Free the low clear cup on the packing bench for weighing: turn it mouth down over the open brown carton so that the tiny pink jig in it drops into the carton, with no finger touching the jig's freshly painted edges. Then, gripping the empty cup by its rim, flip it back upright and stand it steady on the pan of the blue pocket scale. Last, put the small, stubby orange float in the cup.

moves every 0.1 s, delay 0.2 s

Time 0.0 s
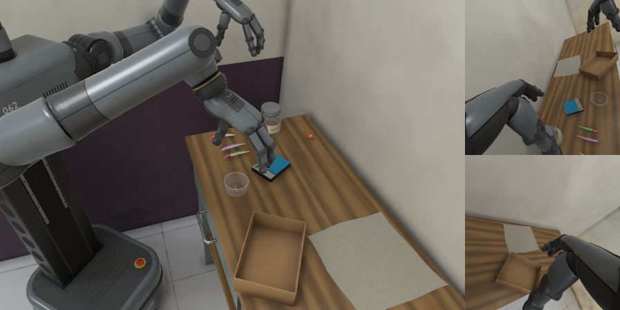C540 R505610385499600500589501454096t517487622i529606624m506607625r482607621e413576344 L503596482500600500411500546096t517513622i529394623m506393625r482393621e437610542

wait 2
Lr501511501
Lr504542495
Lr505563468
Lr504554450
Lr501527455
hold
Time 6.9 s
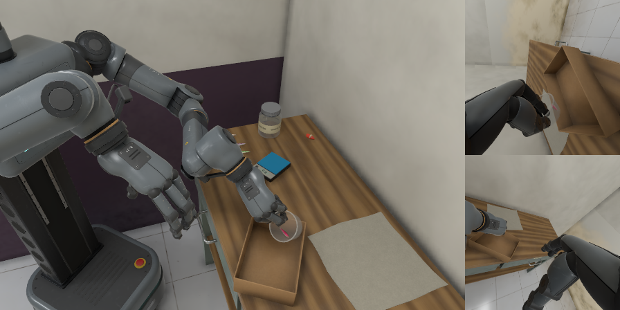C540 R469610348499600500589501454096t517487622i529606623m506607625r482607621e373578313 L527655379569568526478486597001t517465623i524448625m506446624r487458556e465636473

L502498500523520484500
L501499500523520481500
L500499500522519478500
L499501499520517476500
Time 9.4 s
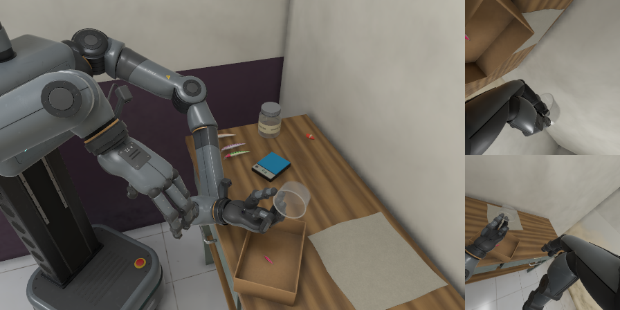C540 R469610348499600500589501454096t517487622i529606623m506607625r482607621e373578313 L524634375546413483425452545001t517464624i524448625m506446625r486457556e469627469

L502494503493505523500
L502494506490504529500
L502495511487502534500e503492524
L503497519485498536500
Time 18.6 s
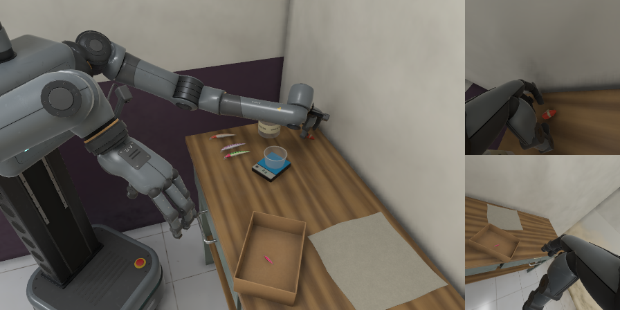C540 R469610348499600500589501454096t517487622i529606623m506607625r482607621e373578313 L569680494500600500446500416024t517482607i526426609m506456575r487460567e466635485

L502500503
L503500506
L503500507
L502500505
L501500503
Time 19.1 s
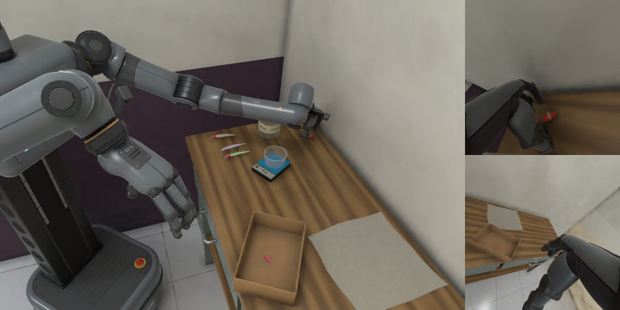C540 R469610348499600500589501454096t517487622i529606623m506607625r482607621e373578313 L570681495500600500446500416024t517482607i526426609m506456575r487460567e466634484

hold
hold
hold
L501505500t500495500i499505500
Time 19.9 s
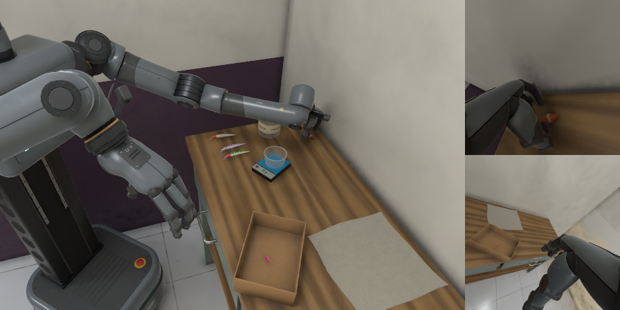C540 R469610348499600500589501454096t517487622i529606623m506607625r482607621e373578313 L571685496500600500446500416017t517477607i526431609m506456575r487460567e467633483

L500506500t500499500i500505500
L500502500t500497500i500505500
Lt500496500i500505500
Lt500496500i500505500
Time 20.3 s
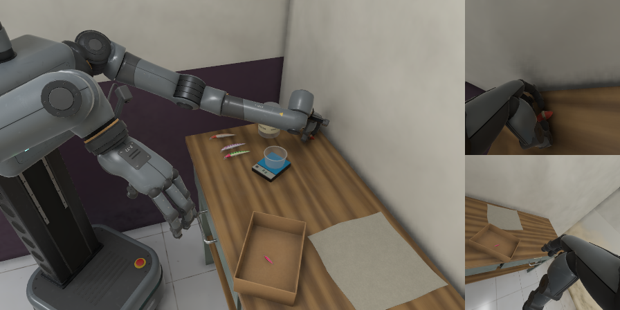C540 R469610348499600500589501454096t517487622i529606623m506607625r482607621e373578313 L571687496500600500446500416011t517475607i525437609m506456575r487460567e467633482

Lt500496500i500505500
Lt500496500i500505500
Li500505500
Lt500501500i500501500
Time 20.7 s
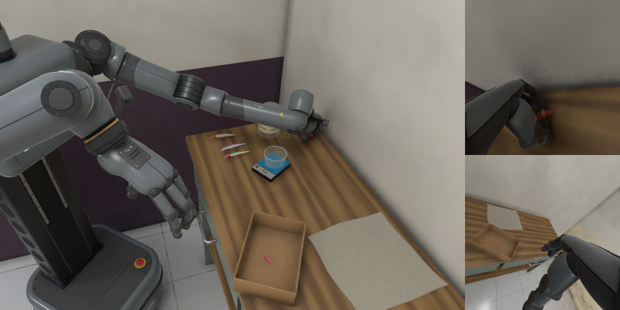C540 R469610348499600500589501454096t517487622i529606623m506607625r482607621e373578313 L571687496500600500446500416005t517471607i525442609m506456575r487460567e467633482

Lt500499499i500502498m500500498r500500499
Lt501497499i500502498m500500497r500500497
Lt501496498i500504498
Lt501496499m500500497r500500497
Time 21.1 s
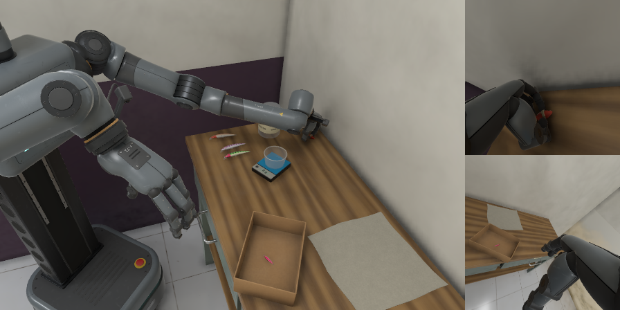C540 R469610348499600500589501454096t517487622i529606623m506607625r482607621e373578313 L571687496500600500446500416004t517470607i525443608m506456573r487460565e467633482

Lm500500497r500500497
L500500500m500500497
L500495500m500500497r500500497
L499488499
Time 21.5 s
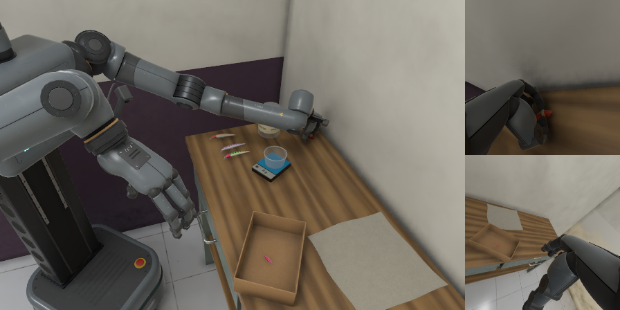C540 R469610348499600500589501454096t517487622i529606623m506607625r482607621e373578313 L571687496500600500446500416004t517470607i525443608m506456570r487460562e467633482

L497475496500501500500m500500497r500499498
L491466489500505500500
L481465476500513500500
L471469466500520500500m500499499r500499499e475533516
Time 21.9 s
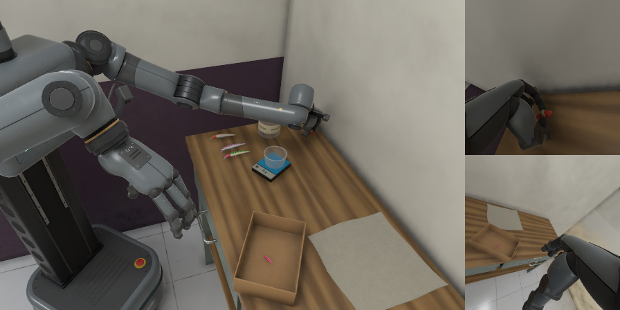C540 R469610348499600500589501454096t517487622i529606623m506607625r482607621e373578313 L570678494500600500443500418004t517470607i525443609m506456566r487459559e465636486

L464476458500527500500e471534514
L461483453500532501500e471529515
L460487451500535501500
L460490452499536501500
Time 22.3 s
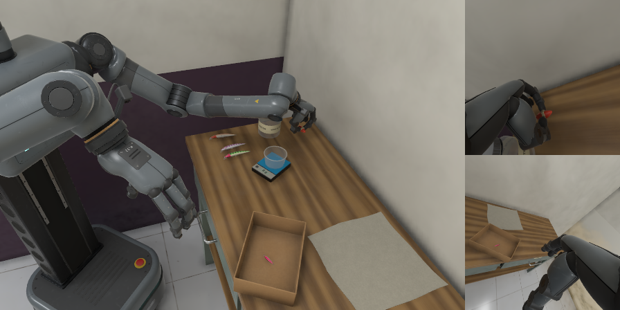C540 R469610348499600500589501454096t517487622i529606623m506607625r482607621e373578313 L552666475501600500413501450004t517470607i525443609m506455565r487458558e453650494

L465497457499535501500
L471506464500534501500
L481515476500529501500
L491519488499523501500
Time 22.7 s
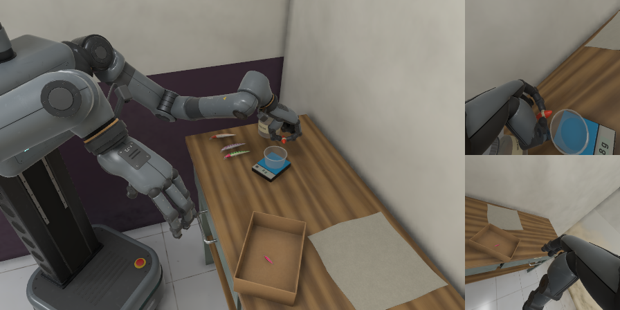C540 R469610348499600500589501454096t517487622i529606623m506607625r482607621e373578313 L537666458501600501400501499004t517470607i525443609m506455565r487458558e444657499

L497515496499515501500
L499508499499508501500
hold
hold
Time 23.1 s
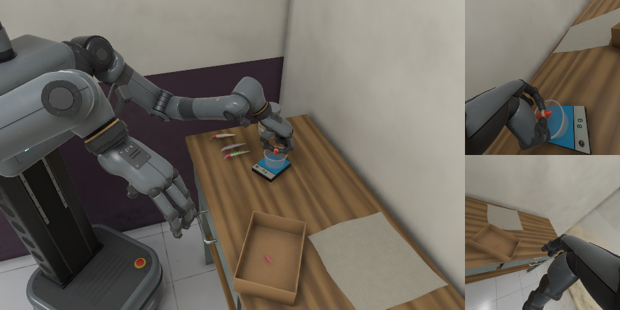C540 R469610348499600500589501454096t517487622i529606623m506607625r482607621e373578313 L536671457500600500402500518004t517470607i525443609m506455565r487458558e440658502

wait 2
Lt500498499i500502499
L500499500t500499500i500501500
Lt500501500i500499500
L500498500t500502500i500498500
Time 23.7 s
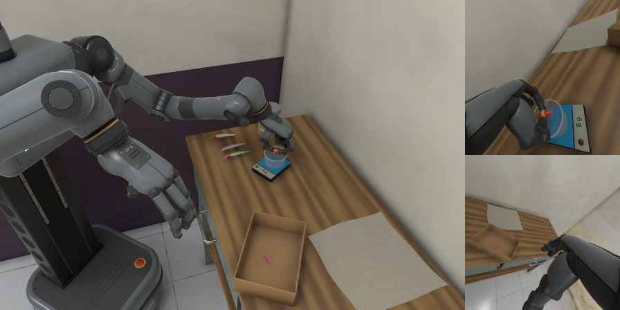C540 R469610348499600500589501454096t517487622i529606623m506607625r482607621e373578313 L536671457500600500402500518004t517470607i525443609m506455565r487458558e440658502

L500491500t500503500i500497500
L499482500t500505500i500493500m500501502r500501502
L495467501t500509501i501488500m500501505r500501505
L489455502t501511501i502484500m500500506r500501506
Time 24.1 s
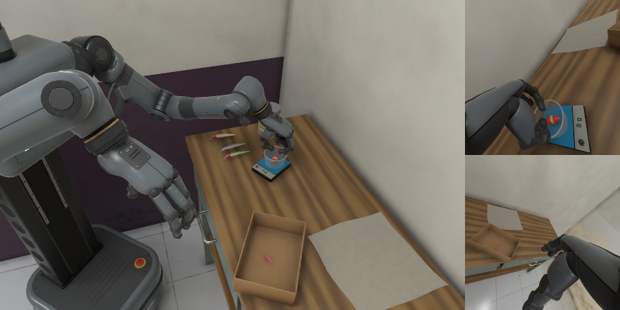C540 R469610348499600500589501454096t517487622i529606623m506607625r482607621e373578313 L536669457500600500402500518008t517472607i525441609m506455565r487458558e441657502

L480455503t500509500m500500506r500501505
L473459504t500504500m500500505r500501504e503495507
L473470504
L478481504i500499500
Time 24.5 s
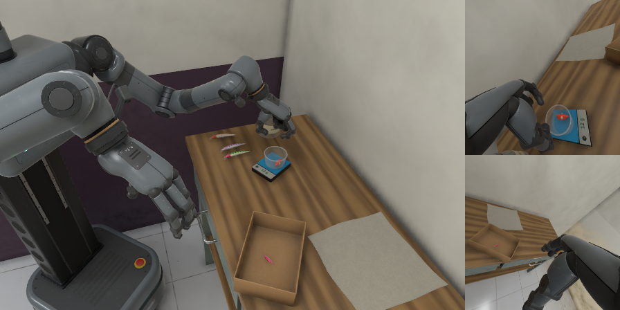C540 R469610348499600500589501454096t517487622i529606623m506607625r482607621e373578313 L530651458500600500402500518026t517484608i527425609m506456572r487460565e444655504

L487490502
L494496501
L498499500
hold
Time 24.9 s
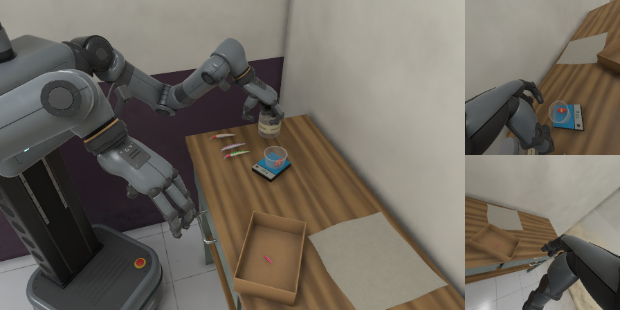C540 R469610348499600500589501454096t517487622i529606623m506607625r482607621e373578313 L522644459500600500402500518027t517484608i527424609m506456575r487460566e444655505

hold
hold
hold
hold
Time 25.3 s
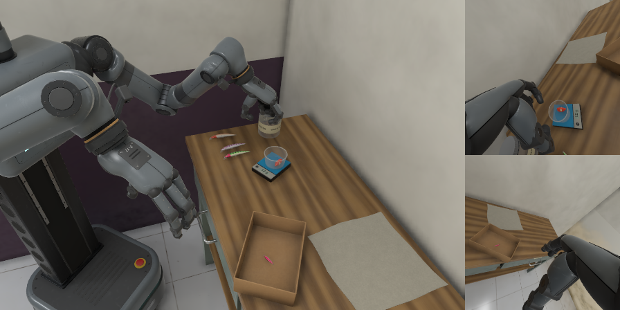C540 R469610348499600500589501454096t517487622i529606623m506607625r482607621e373578313 L521644459500600500402500518027t517484608i527424609m506456575r487460567e444654505

hold
hold
hold
hold
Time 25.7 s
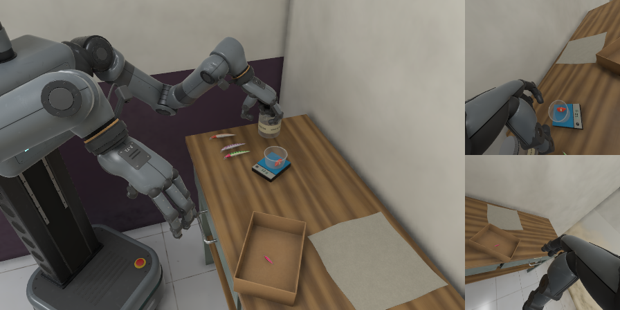C540 R469610348499600500589501454096t517487622i529606623m506607625r482607621e373578313 L521644459500600500402500518027t517484608i527424609m506456575r487460567e444654505

done
